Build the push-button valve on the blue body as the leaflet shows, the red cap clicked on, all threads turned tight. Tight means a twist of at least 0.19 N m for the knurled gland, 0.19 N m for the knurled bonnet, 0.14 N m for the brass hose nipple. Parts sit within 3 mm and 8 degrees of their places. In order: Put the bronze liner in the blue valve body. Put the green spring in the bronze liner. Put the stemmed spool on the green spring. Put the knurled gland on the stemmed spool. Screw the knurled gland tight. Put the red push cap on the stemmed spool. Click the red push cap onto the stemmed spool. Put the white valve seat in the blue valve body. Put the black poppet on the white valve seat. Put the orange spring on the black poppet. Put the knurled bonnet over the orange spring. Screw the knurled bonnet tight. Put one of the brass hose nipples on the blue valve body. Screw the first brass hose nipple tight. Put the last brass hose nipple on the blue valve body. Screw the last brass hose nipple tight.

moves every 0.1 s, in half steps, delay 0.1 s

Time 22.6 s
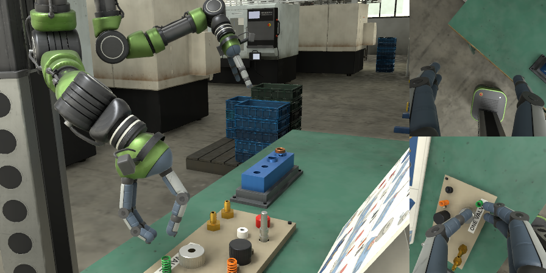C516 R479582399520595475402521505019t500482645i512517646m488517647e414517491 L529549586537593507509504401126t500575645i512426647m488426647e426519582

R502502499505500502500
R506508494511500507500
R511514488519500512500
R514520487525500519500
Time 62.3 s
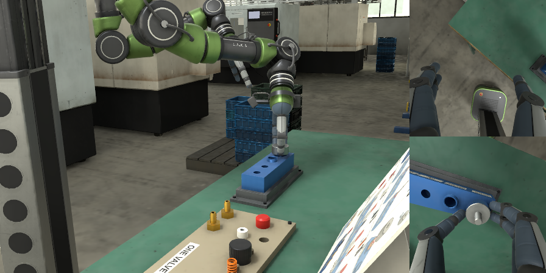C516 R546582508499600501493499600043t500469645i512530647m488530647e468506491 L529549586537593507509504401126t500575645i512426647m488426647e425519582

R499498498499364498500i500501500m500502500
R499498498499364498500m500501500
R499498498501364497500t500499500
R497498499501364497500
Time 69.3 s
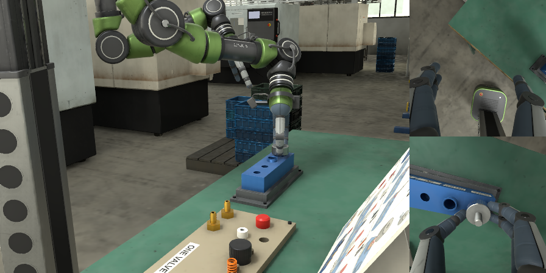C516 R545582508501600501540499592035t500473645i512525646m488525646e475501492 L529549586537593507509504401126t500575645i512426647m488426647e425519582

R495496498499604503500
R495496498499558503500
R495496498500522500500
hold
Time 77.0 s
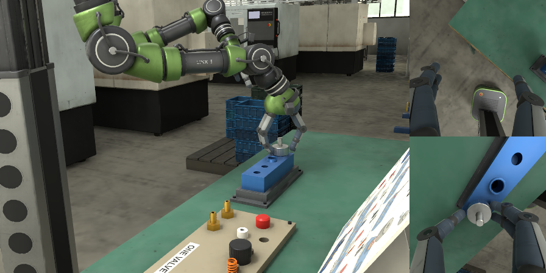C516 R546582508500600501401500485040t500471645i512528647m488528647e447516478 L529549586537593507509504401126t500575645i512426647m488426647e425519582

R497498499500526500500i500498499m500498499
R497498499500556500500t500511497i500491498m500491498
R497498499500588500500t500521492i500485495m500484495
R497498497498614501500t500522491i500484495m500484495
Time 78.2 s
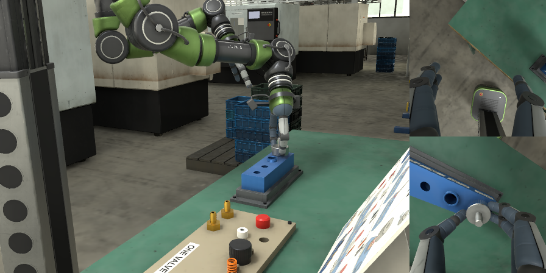C516 R545582508500600501520499598035t500473645i512526646m488526646e472503492 L529549586537593507509504401126t500575645i512426647m488426647e425519582

R496498499499636503500t500513497i500491498m500491498
R495496498498604501500
R495496498498558501500t500512497i500492498m500492498
Rt500511497
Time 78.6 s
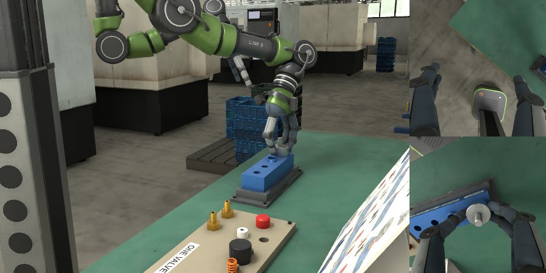C516 R545582508500600500576500565035t500474645i512526646m488526646e482496492 L529549586537593507509504401126t500575645i512426647m488426647e425519582

R497498499500504500500t500510497
Rt500511497i500490498
Rt500512496m500490497
Rt500509497i500492498m500492498
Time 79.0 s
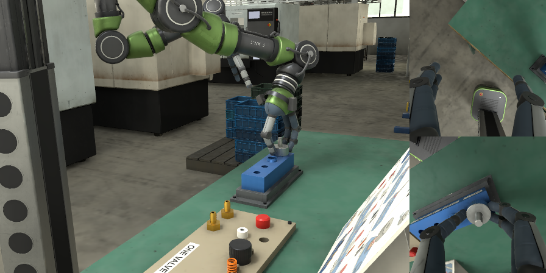C516 R545582508500600500577500564035t500474645i512526646m488526646e482496492 L529549586537593507509504401126t500575645i512426647m488426647e425519582

R497498499500492500500t500504499i500496499m500497499
R497498499500480500500t500499500i500501500m500501500
R497498499500448500500t500498500i500502500m500502500
R497498499500410500500t500497500i500503500m500503500
R499498498500380500500t500497500i500503500m500503500
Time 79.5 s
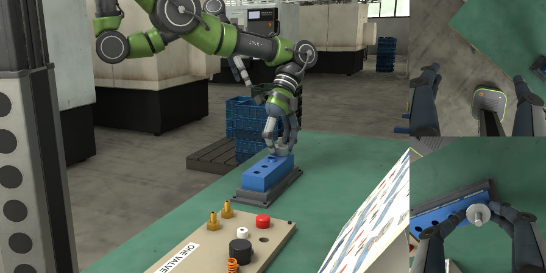C516 R545582508500600501564499577039t500471645i512528646m488528646e479498492 L529549586537593507509504401126t500575645i512426647m488426647e425519582

R499498496500366500500
R499498498499362498500
R497498497499362498500t500499500m500501500
R497498499499362498500
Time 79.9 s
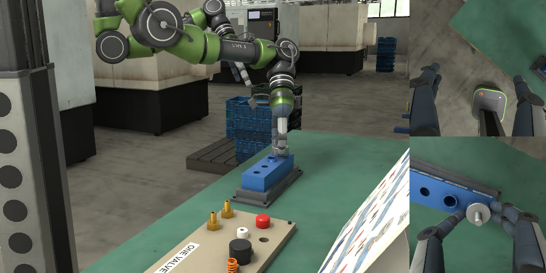C516 R546582508499600501489499599044t500469645i512530646m488530646e465507490 L529549586537593507509504401126t500575645i512426647m488426647e425519582

R497498499499364498500
R499500498499364498500
R499500498501364497500
R499500498501368497500
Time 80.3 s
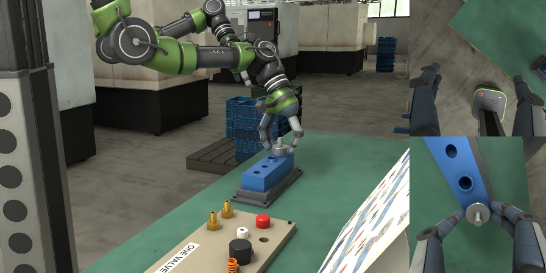C516 R546582508499600500419499558045t500469645i512530646m488530646e452514483 L529549586537593507509504401126t500575645i512426647m488426647e425519582

R498498501501376497500
R500498500501398497500
R500498500501436497500
hold
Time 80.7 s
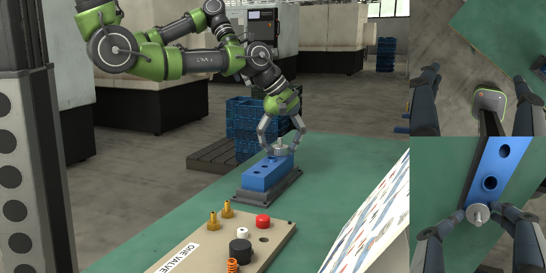C516 R546582508500600500400500492045t500469645i512530646m488530646e447516479 L529549586537593507509504401126t500575645i512426647m488426647e425519582

hold
hold
hold
Rt500504500i500495500m500496500
R497498497500502500500
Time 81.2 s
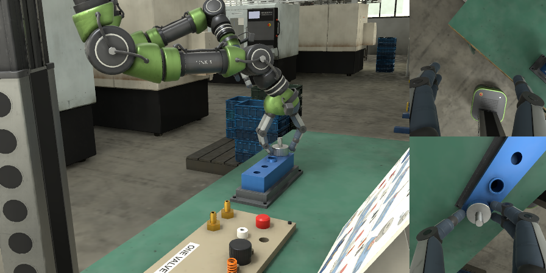C516 R546582508500600500401500485044t500469645i512530646m488530646e447516478 L529549586537593507509504401126t500575645i512426647m488426647e425519582

R497498497500510500500t500504500m500496500
R499498498500526500500
R497500499500558500500t500513496i500490497m500490497
R497500499500588500500t500524491i500482494m500482494
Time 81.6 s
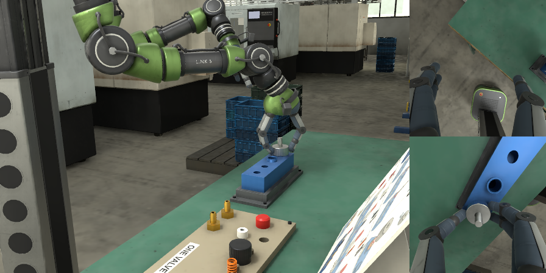C516 R546582508500600500400500494038t500472645i512527647m488527646e447516479 L529549586537593507509504401126t500575645i512426647m488426647e425519582

R497498499500614500500t500527489i500480493m500479493
R497498499498628501500t500526490i500481494m500480494
R497498499498636501500t500524491i500482495m500481495
R497496499498638501500t500523492
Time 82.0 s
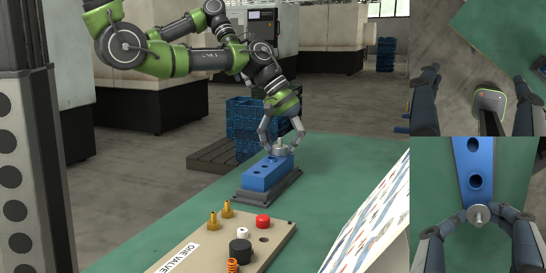C516 R546583508499600501425499566034t500474644i512525646m488526646e454513484 L529549586537593507509504401126t500575645i512426647m488426647e425519582

R497496499498638501500i500483495m500482495
R497498499498638501500t500522492
R497498499498638501500t500521493i500484495m500483495
R497496499498638501500t500520493
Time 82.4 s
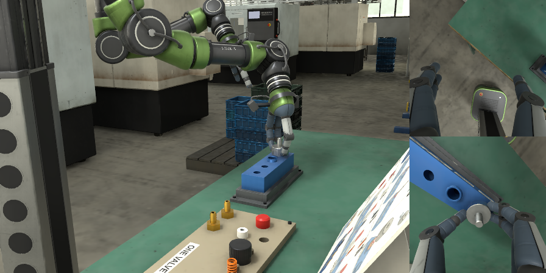C516 R545583508500600501499499600034t500474644i512525646m488526646e468506491 L529549586537593507509504401126t500575645i512426647m488426647e425519582

R497496499499638503500i500485496m500484496
R497496499501636502500t500519494
R497496497501604502500
R497496497501560502500
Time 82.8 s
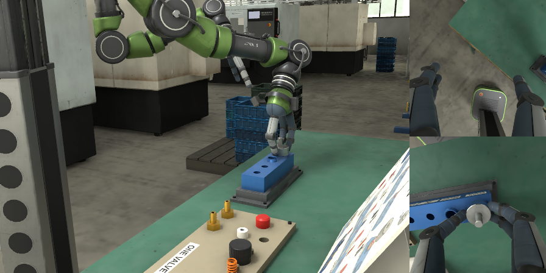C516 R545583508501600500565499576034t500474644i512525646m488526646e478498492 L529549586537593507509504401126t500575645i512426647m488426647e425519582

hold
R497496497501506502500t500518495i500485496m500485496
Rt500517495i500486496
Rt500516495
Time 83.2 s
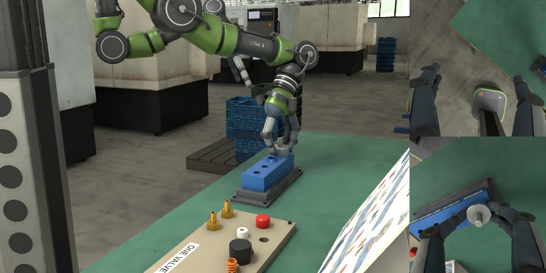C516 R545582508500600500577500564034t500474645i512525646m488526646e482496492 L529549586537593507509504401126t500575645i512426647m488426647e425519582

R497498497500500500500t500515495i500487496m500486496
hold
hold
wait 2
R497498499503488501500t500508498i500493498m500493498
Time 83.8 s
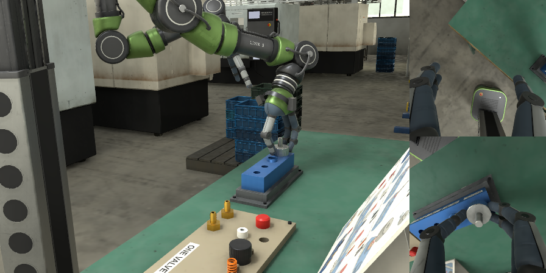C516 R545582508501600499577500564035t500474645i512526646m488526646e482496492 L529549586537593507509504401126t500575645i512426647m488426647e425519582

R497498499503472501500t500499500i500499500m500499500
R499498498503434501500t500498500i500501500m500501500
R499498498502398499500t500498500i500503500m500503500
R499498498500374500500t500498500i500503500m500504500
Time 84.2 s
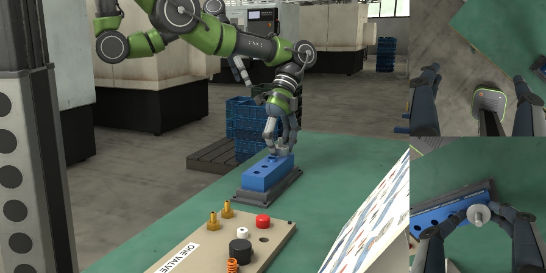C516 R546582508500600501560499580038t500472645i512527646m488527646e478499492 L529549586537593507509504401126t500575645i512426647m488426647e425519582

R497498499499366498500t500498500m500503500
R497498499499364498500
R497500499499362498500
R497498499499362498500t500499500i500501500
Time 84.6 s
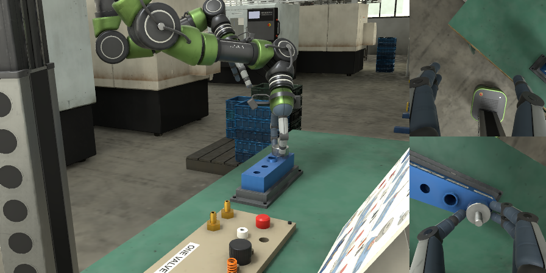C516 R546582508500600501483499599043t500470645i512530646m488530646e464508489 L529549586537593507509504401126t500575645i512426647m488426647e425519582

R499498498499362498500t500499500
R497498499499364498500i500501500
R499500498499364498500t500499500
R498500501501370497500
